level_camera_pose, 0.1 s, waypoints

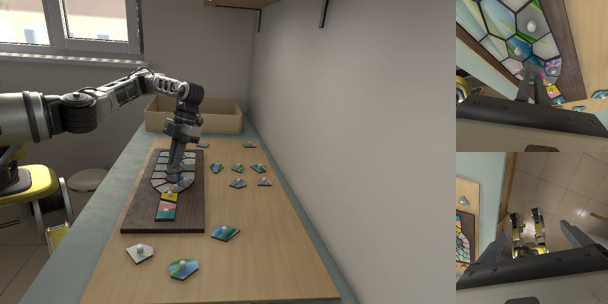R -505 99 283, 0 100 0, -80 0 -60, 110. L -138 351 717, -20 95 -25, 77 0 -63, 11. Base. Camera 431, 3 39 92, 100 -7 0
R374525321500600500420500440110 L465588429480595475577500437011 B500500500

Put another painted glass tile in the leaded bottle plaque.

L454589433475594478566500425000
